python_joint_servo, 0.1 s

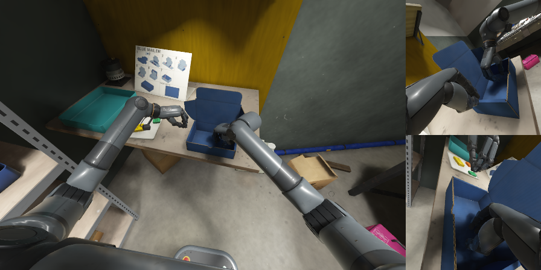R joints 33 22 -38 93 40 -66 -3, 600 -9 888, -1 0 -100, 64 76 0, 21, tips 16 28 123, 25 66 125, 6 66 125, -14 66 121. L joints 21 37 -9 99 81 -65 -41, 612 172 969, 17 -35 -92, -46 80 -38, 0, tips 16 -43 123, 24 -52 125, 6 -50 124, -13 -52 121. Torso joints 704. Base. Head 8 48. Camera 129 11 1457, 66 9 -74, 14 -99 0
right.servo_j([0.573, 0.378, -0.665, 1.617, 0.700, -1.152, -0.048])
right.gripper.move(0.021)
right.move_thumb(0.016, 0.028, 0.123)
right.move_index(0.025, 0.066, 0.125)
right.move_middle(0.006, 0.066, 0.125)
right.move_ring(-0.014, 0.066, 0.121)
left.servo_j([0.370, 0.649, -0.163, 1.729, 1.420, -1.133, -0.715])
left.gripper.move(0.000)
left.move_thumb(0.016, -0.043, 0.123)
left.move_index(0.024, -0.052, 0.125)
left.move_middle(0.006, -0.050, 0.124)
left.move_ring(-0.013, -0.052, 0.121)
torso.move(0.704)
base.move(0.000, 0.000, 0.000)
head.move(0.141, 0.837)

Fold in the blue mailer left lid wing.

right.servo_j([0.548, 0.364, -0.685, 1.569, 0.675, -1.087, -0.062])
right.gripper.move(0.022)
right.move_thumb(0.017, 0.028, 0.123)
right.move_middle(0.006, 0.065, 0.125)
right.move_ring(-0.015, 0.066, 0.121)
left.servo_j([0.386, 0.627, -0.048, 1.586, 1.604, -1.172, -0.848])
left.move_thumb(0.017, -0.045, 0.122)
left.move_index(0.024, -0.049, 0.124)
left.move_middle(0.006, -0.049, 0.124)
base.move(0.000, 0.000, -0.001)
